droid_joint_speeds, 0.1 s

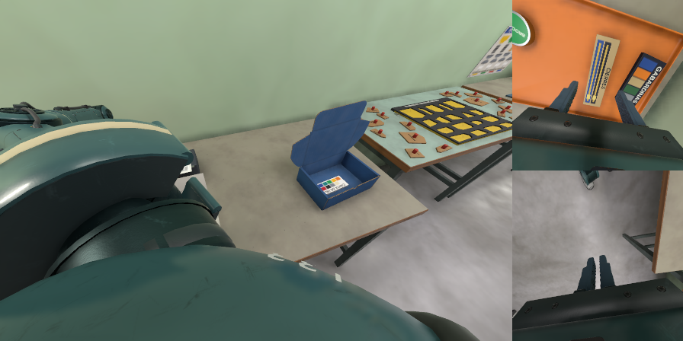R joints 95 59 -84 109 -84 99 -109, 427 -266 262, 0 0 -100, 35 94 0, 9. L joints 97 111 -123 46 107 -69 -88, 45 793 71, 0 1 -100, 36 93 0, 70. Torso joints 429. Base. Head 48 46. Camera 83 60 558, 47 52 -72, 74 -67 0

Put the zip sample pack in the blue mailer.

[0.00, 0.02, 0.00, 0.01, 0.00, 0.00, -0.01, 0.91, 0.43, -0.04, -0.61, -0.11, 0.11, 0.29, -0.05, 0.44, 0.000, 0.000, 0.000, 0.00, 0.00, 0.00]
